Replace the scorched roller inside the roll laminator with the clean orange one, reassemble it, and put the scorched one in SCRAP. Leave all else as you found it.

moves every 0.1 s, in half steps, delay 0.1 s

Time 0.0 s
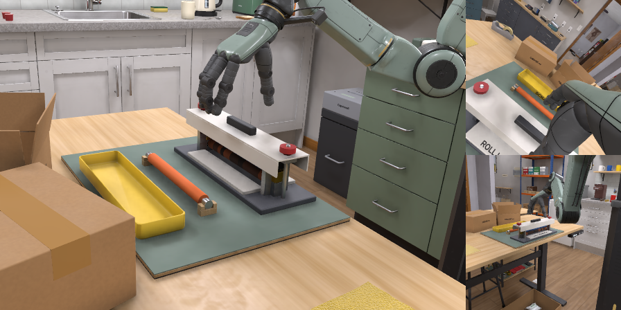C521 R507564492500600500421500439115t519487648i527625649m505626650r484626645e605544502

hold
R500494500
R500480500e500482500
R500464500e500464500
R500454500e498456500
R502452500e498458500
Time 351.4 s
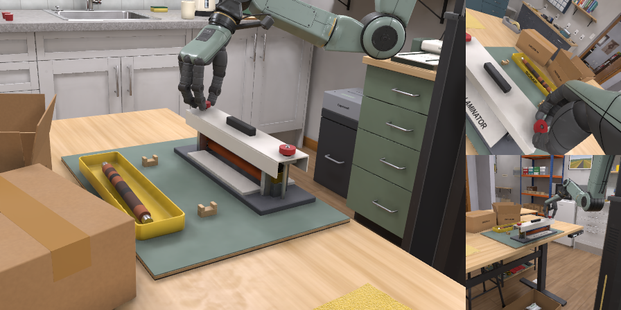C521 R487572523501600500425500434022t519535649i532576650m507577650r487552567e591535545

R500500500502564502500i500498499
R500500500500562500500t501503499m500498499
R500500502500560500500i499497499m500498499
R502500502500560500500
R500500500502560500500t501503499m500498499
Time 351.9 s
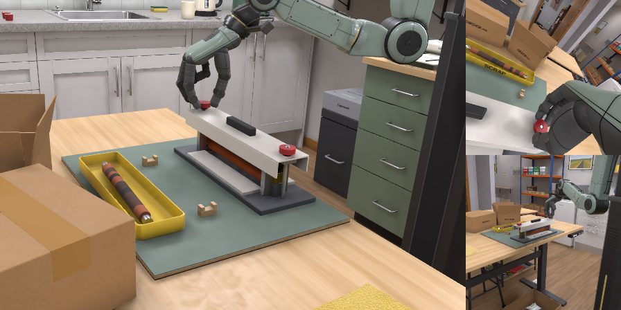C521 R487572523500600500401500488022t520535649i532576650m507576650r487552567e599535543

R500500500502560500500i499496499
R500498502500560500500t501504499
R500498502500562500500i498498500r500497512
R500500500500566500500t500508498i498496499m501497499r500497510
R500500500500570500500t500513497i498494498m500495498r500499504
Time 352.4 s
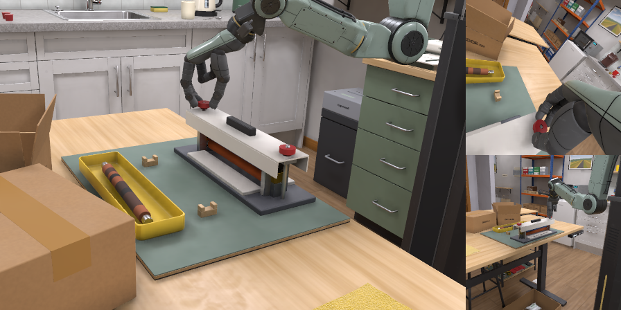C521 R487572523500600499411500545022t520535648i531576650m507575649r487549574e594535540

R500500502500574498500t501514497i499493498m500495498r500500497
R500498502500576498500t501513497
R500498502502578498500t501512497m500496499r500500497
R500500502500576498500t501510498i499495499m500497499r500501497
R500500500500554498500t500505499i500498499m500499499r500500499
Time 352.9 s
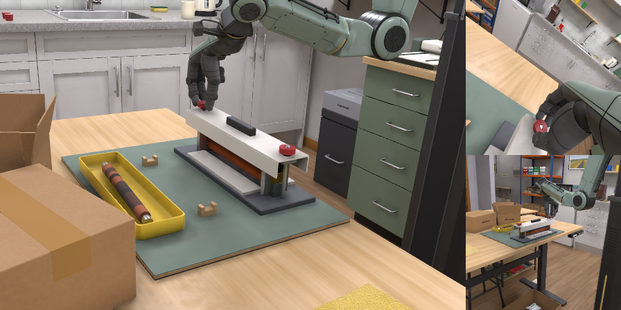C521 R487572523499600500470500595020t519535649i531576650m508574649r487549572e577530531

R500502498t501500500i500501500m500500499r500500502
R500502498500478500500t501500500m500501500
R500502500500440500500t501499500i500501500
R500502500500420500500t500499500i500501500m500501500
R500500500500416500500t499498500i500502500m500502500
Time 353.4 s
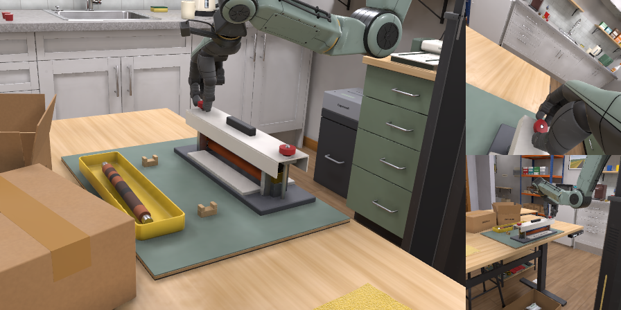C521 R487572523500600500452500588023t520534649i531577650m508576649r487549574e584533534

R500500500498420502500t499494500i500506500m500507500r500499501
R500500500498426502500m500509500r500499503
R500500500500430502500t500496500m500506500r500500504
R500500500500434502500r500500504
R502500500500438500500i499501500r500500503
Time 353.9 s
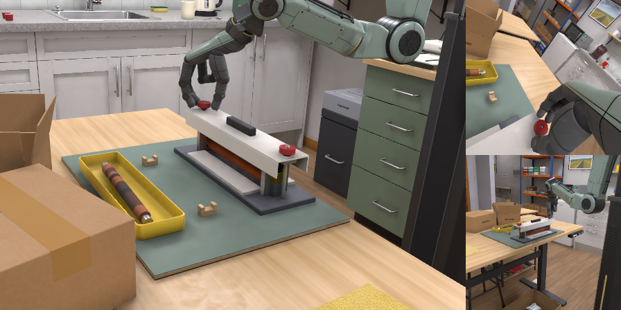C521 R487572522500600501406500533037t519528649i531583650m508585649r487548577e597535542

R502500500498440500500
R500502500498442500500
R500500500500442502500
R500500500500440502500
R500500502498440500500
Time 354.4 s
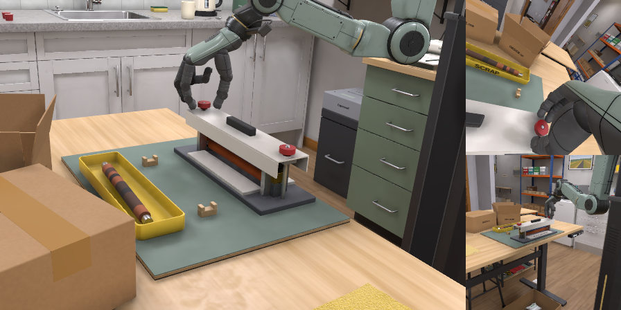C521 R487572522499600501403500476037t519528649i530584650m508585649r487548579e598535544

R500500502498438498500
R500500500500434498500
R498500500500432500500
R500500500500428500500
R500502502500424498500t500501500i500499500
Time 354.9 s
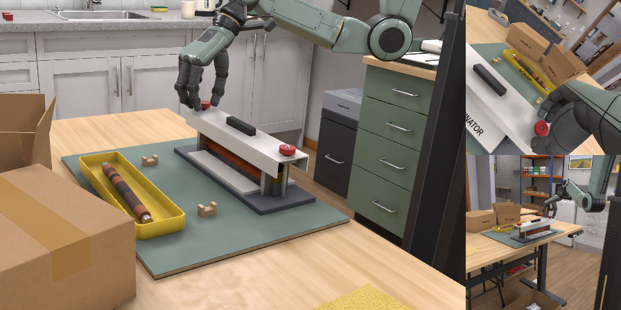C521 R487572522499600500436500423037t519528649i530584650m508585649r487548579e585533546

R500500502500422498500t500505500i500496500m500497501
R500500500500418498500i500495500m500496501
R500500500500416498500t500505500i500495500m500496500
R500500500500418498500t500505500i500495500m500494500
R500500500500442498500t500501500i500499500m500499500
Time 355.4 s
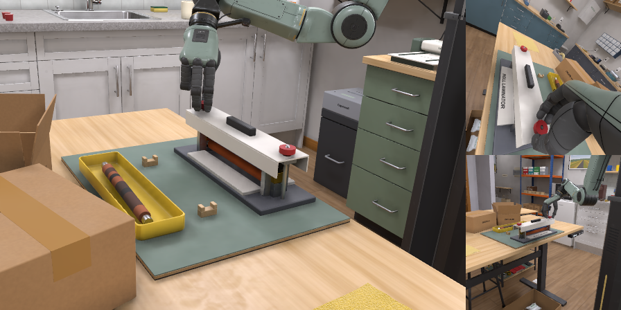C521 R487572523499600499508500400028t520532649i530579650m508581650r487548579e562526547

Rt500506498i500499499m500498499r500500499
R502500498502496498500t501513496i500496498m500496497r500500496
Rt501515496i499495499m500494498
Ri499496499m500496499r500500496
R501498496500526498500t502515496i499494499m500497499r500500497
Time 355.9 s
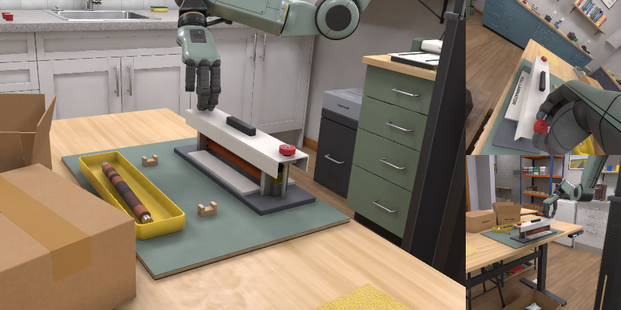C521 R486572523499600500526500403021t519535648i530576649m508575648r487548576e559524547

R501498496500560498500t502516495i499494498r500500497
R502498498500580500500r500501497
R503498496500584502500t502518495i499492498m500495499r500501497
R503498496500582500500r500501497
R501498496500582500500t503518495r500501497
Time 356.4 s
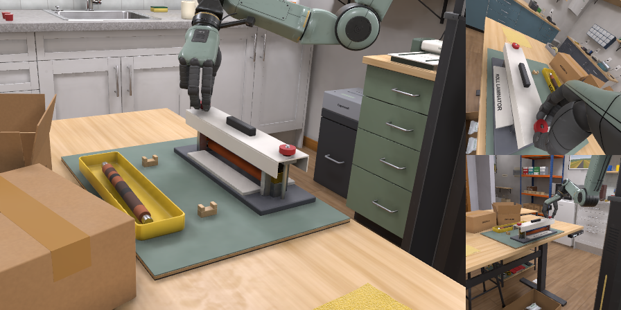C521 R487572523500600500466500406020t518536648i530576649m508575648r487549571e578532547

R501500496502578500500t504518495m500494498
R501498496502574502500r500501498
R500498498500570502500t504517495m500495498r500502499
R500498498500566502500
R501498496502562500500t504516496i499493498
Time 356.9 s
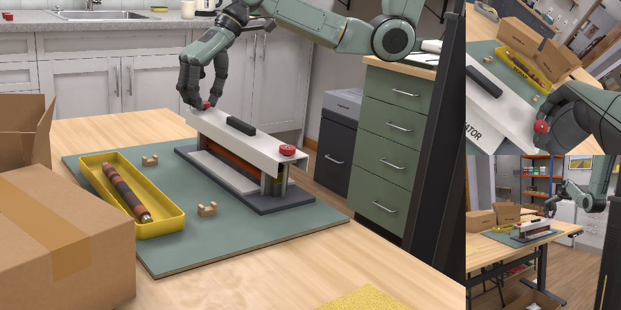C521 R487572523500600500413500450020t518536648i530576649m508575648r487551567e595535544

R501498496502560500500
R500498498500560502500
R500498498500562502500t504515496m500496498
R500498498500562500500
R500498498500562500500t504514496i499493498
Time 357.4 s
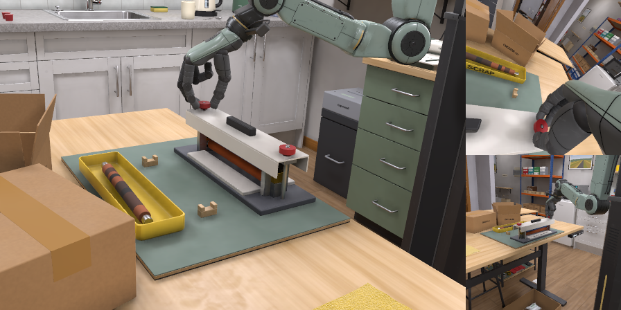C521 R487572523500600500400500506020t519536648i530576650m508575648r487552568e599535543

R498498498502562500500
R498498498502566500500
R498498498500572500500
R498498498500576500500t504515496i499492498m500495499
R498498498502580500500
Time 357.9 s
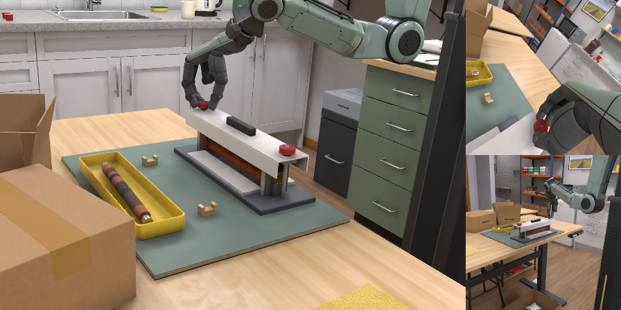C521 R487573523500600499423501564020t519536648i530576650m508575648r487552568e589534537

R498498500502584498500
R498498500500584498500
R498498500500562500500t501507498i499496499m500498499
R500498500502528500500t499500500i499500500m500501500
R500498500500486500500i500501500
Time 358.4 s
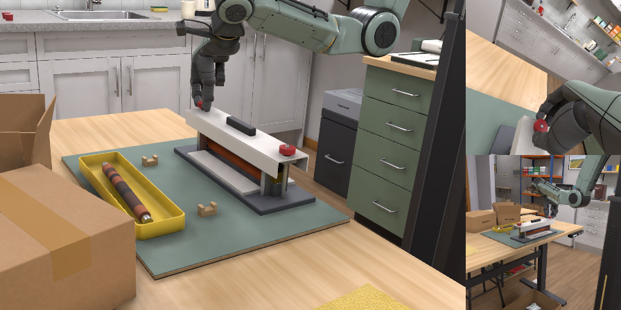C521 R487572522500600500478500598021t520535648i530577650m508575649r487552568e575530530

R500500500500446500500t501500500m500501500
R500500502500424500500t501499500i500501500m500501500
R500500500500416500500t500498500i500501500m500502500
R500500500500418502500t499494500i500505500m500506500r500499501
R500500500500426502500t499494500i500505500m500507500r500498506
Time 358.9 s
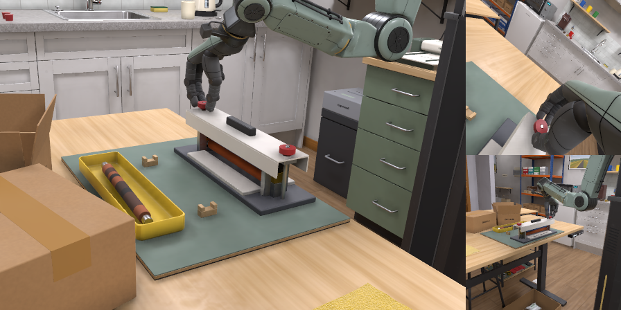C521 R487573522501600500423500563028t520532649i530580650m508579649r487552568e590534538

R502498500500430502500i500504500m500505501r500497508
R502498500500434502500t500499500r500497508
R500500500500438502500r500499506
R500500502498440502500r500500504
R500500502498440500500
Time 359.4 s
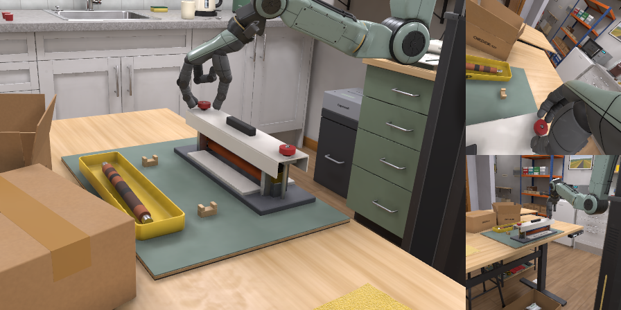C521 R487572522500600500400500505036t519528649i530584650m508584650r487548578e599535543

R500500500500442500500
R500500500500442500500
R500500500498442500500
R500500502498440500500
R500502502500436500500
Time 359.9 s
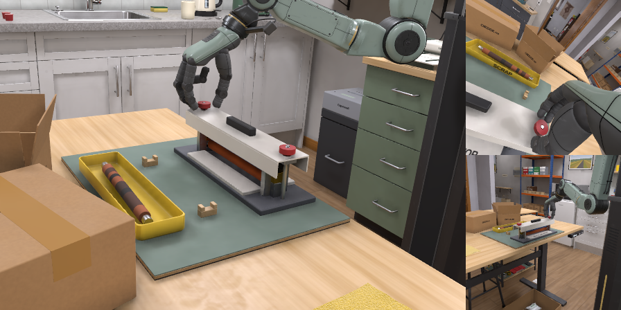C521 R487572522500600500410500456036t519528649i530584650m508584650r487549579e594535544

R500502500500434500500
R500500500500430498500
R500500502500424498500
R500500502500420498500t500503500i500496500m500496500
R500500500500418498500t500505500i500495500m500495500
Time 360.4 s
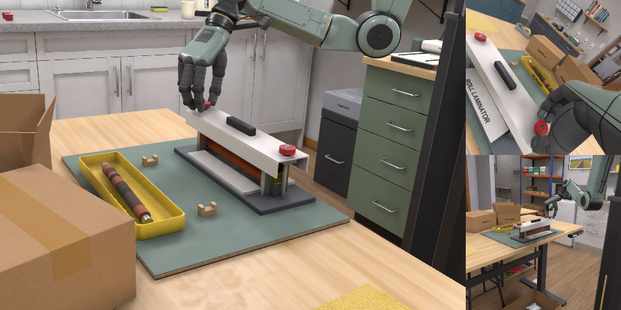C521 R487572523499600500459500409036t519528649i530584650m508584650r487549579e577531547

R500500500500418498500i500495500m500495500
R500500500500418498500t500504500i500495500m500495500
R500500500500436498500t500501500i500499500m500499500
R500498498500470498500t500504499i500498499m500499499
Rt501511497i500496498m500497498r500500497
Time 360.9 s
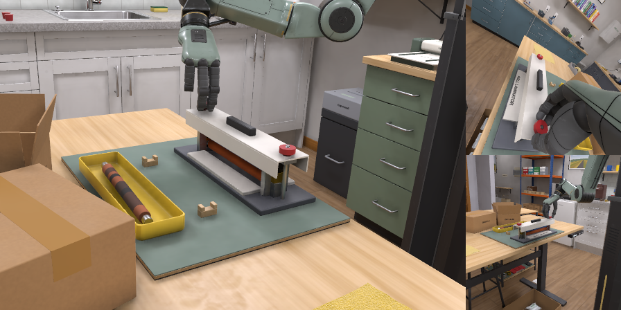C521 R486572523499600499525499403025t520533649i530577650m508578650r487549579e559524547

R502500500t501516496i499494498m500494498
Rt501513497i499496499m500496499r500500496
R500500498502520500500t502515496i499494499m500496499r500500497
R500500498502554500500t502516495i499493498m499495498r500500497
R502500498500576500500r500500497
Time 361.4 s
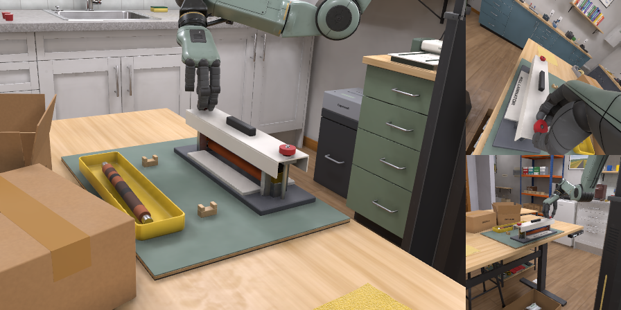C521 R486572523500600500515500401021t519535648i530576649m508575649r487549575e564527547

R502500498500584500500t502518495i499491498m499493498r500501497
R500500498500584500500m500493498r500501497
R500500498500582500500r500501497
R500500498500578500500t503517496r500501497
R500500498502574502500t503516496i499493498m500494498
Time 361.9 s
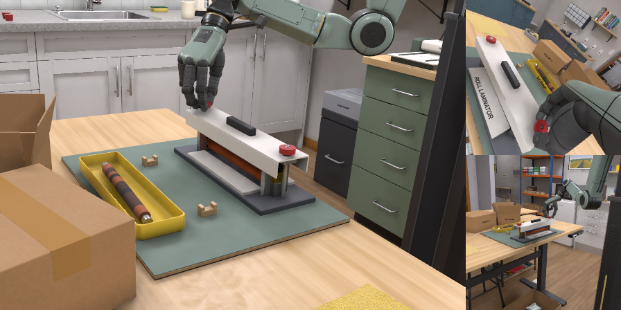C521 R487572523501600500441500419020t519535648i531575650m508575649r487550570e586534545

R502500500502570502500t503515496m500495498r500501498
R502500500500566502500t503512497i499495499m500496499r500501499
R500500500500562500500t502510498i499495499m500497499
R500500498502560500500t502508498i499496499
R500500498502560500500t502507498i499496499m500498499
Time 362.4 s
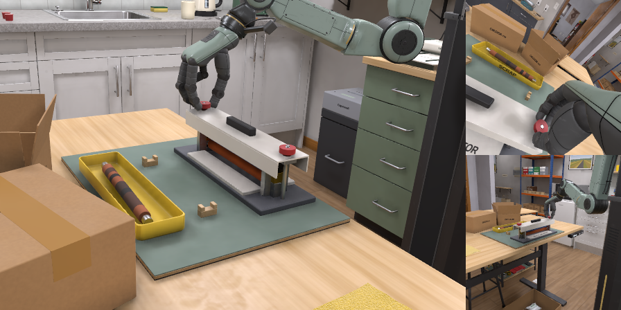C521 R487572523500600500403500475021t519535649i531576650m508575649r487551567e598535544

R500500500502560500500t502506499i499497499
R500500500500560500500m500498499
R500500500500562500500t502508498i499495498m500497499
R500500500502562500500t502509498
R500500500502564500500
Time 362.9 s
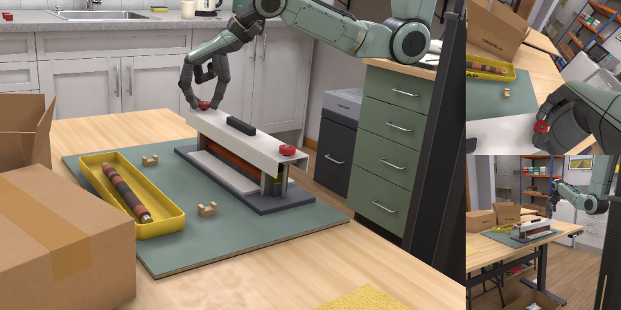C521 R487572523500600499404500527022t520535649i530576650m508575649r487551567e597535542

R500500500500568500500t502511497i499494498m500496498
R500500500500574498500t502513496i499493498m500495498
R500500500500580498500t502514496i499492498m500494498
R500500500500582498500t501516496i499491498
R500498500500582498500t502517496i499490498m499493498
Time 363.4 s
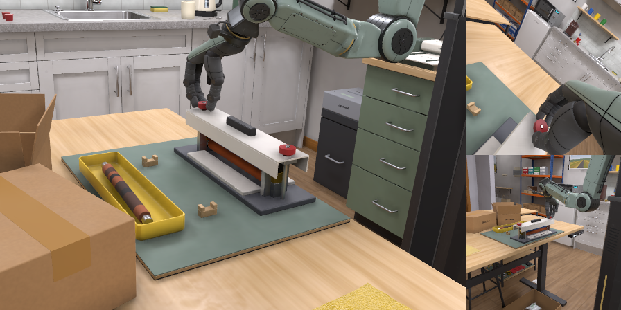C521 R487573523500600499445500583021t520535648i530576650m508575649r487551567e582532533

R500498500500566498500t501509498i499495499m500496499
R500500500500532498500t500501500i500500499m500500499
R500500500500492500500t500499500i500501500m500501500
R500500500500450500500i500501500
R500500500500424500500t500499499i500501500m500501500
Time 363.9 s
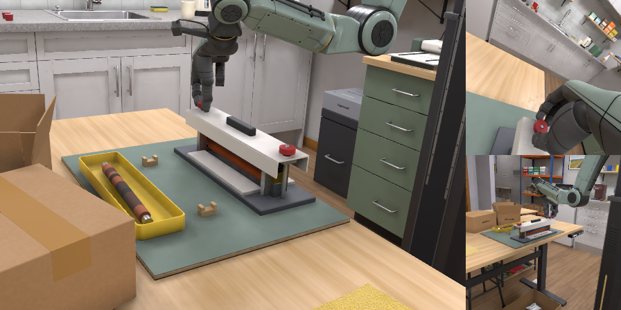C521 R486573522500600500470500595023t520534649i531577650m508576649r487551567e578531531

R500500500500418500500i500501500m500502500
R500500500500420502500t500495500i500504500m501505500
R500500500500424502500t500494500i500505500m501508500r500498505
R500500500500428502500i500505500m500506500r500497508
R502500500498432502500t500498500r500498509
